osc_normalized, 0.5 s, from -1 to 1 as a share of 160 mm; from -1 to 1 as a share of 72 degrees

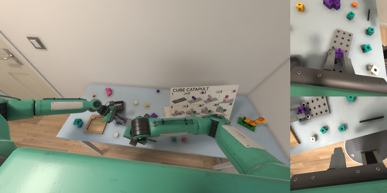R 312 95 891, 8 23 -97, -18 -95 -24, 0. L 460 209 814, -1 -71 -70, -100 0 1, 19. Base. Head 6 50. Camera 131 11 1487, 64 7 -77, 11 -99 0

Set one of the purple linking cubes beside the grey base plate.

[0.000, 0.000, 0.000, 0.000, 0.000, 0.000, 1.00, -0.002, -0.009, -0.006, 0.000, -0.006, 0.000, 1.00, 0.000, 0.000, 0.000, 0.000, 0.000]
